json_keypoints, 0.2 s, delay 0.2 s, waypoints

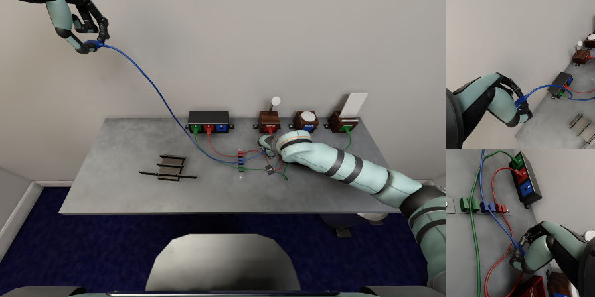R 461 -157 24, 9 -19 -98, 87 48 -2, 2, tips 16 28 91, 16 48 91, 5 38 52. L 458 227 393, -1 -9 -100, -97 23 -1, 5, tips 16 -26 91, 17 -50 91, 6 -38 53. Base. Head 0 50. Camera 133 0 557, 54 0 -84, 0 -100 0
{"right": {"points": [450.3, -135.0, 141.8, 450.8, -162.8, 24.5, 470.3, -152.1, 24.2], "thumb": [16.3, 28.2, 90.5], "index": [16.2, 48.2, 90.8], "middle": [5.0, 37.9, 52.4]}, "left": {"points": [459.4, 237.8, 513.0, 445.5, 229.7, 393.4, 470.1, 224.0, 393.6], "thumb": [15.7, -26.1, 90.6], "index": [16.6, -49.6, 91.0], "middle": [5.6, -38.1, 52.6]}, "base": [0.0, 0.0, 0.000], "head": [-0.002, 0.871]}

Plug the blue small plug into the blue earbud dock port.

{"right": {"points": [456.9, -191.9, 159.6, 464.2, -218.2, 42.3, 479.0, -204.8, 41.9], "thumb": [17.1, 37.8, 86.6], "index": [17.4, 39.8, 85.5], "middle": [5.0, 36.9, 53.2]}, "left": {"points": [463.0, 212.7, 463.3, 451.3, 203.0, 343.9, 470.8, 198.8, 344.0], "thumb": [16.8, -36.0, 86.5], "index": [17.4, -40.4, 85.6], "middle": [5.6, -38.1, 52.5]}, "base": [0.0, -0.2, 0.000]}
